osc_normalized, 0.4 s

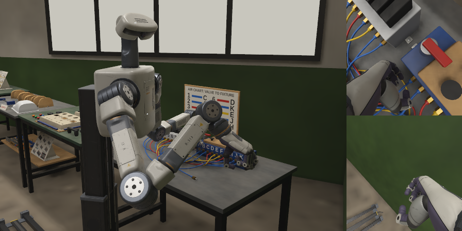R 499 -256 317, 0 0 -100, 100 0 0, 16, tips 17 25 106, 17 69 108, 6 44 74, -10 41 66, -22 40 60. L 260 685 65, 54 -32 -78, 56 -55 62, 16, tips 17 -25 106, 17 -69 108, 6 -43 74, -10 -40 65, -21 -39 59. Base. Camera 479 -1259 728, -19 96 -22, 98 20 0

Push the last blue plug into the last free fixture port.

[0.000, 0.000, 0.000, 0.000, 0.000, 0.000, 0.66, 0.000, 0.000, 0.000, 0.000, 0.000, 0.000, 0.000, 0.000, 0.000, 0.000, 0.000, 0.000, 0.000, 0.000, 0.000, -0.049, -0.319, 0.116, 0.279, 0.021, -0.588, 0.67, 0.000, 0.000, 0.000, 0.000, 0.000, 0.000, 0.000, 0.000, 0.000, 0.000, 0.000, 0.000, 0.000, 0.000, 0.000, 0.000, 0.000, 0.000]
